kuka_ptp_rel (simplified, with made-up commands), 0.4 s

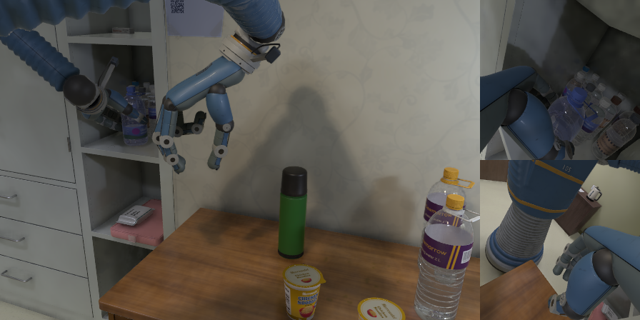R joints 109 31 57 67 149 88 68, 664 -252 284, 0 0 -100, -71 70 0, 46, tips 26 39 198, 42 111 200, 11 111 200, -18 65 106. L joints 108 19 39 91 46 75 18, 902 303 245, 82 -4 -57, -5 -100 0, 71, tips 27 -26 198, 36 -122 199, 7 -123 200, -23 -116 193. Torso joints 204. Camera 74 -879 583, 72 61 -33, 65 -76 1

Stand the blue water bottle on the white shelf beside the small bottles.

L: PTP_REL {A1 -0.46, A2 0.32, A3 0.51, A4 -0.04, A5 -0.47, A6 0.32, A7 -0.20}
L: GRIP(55.9)
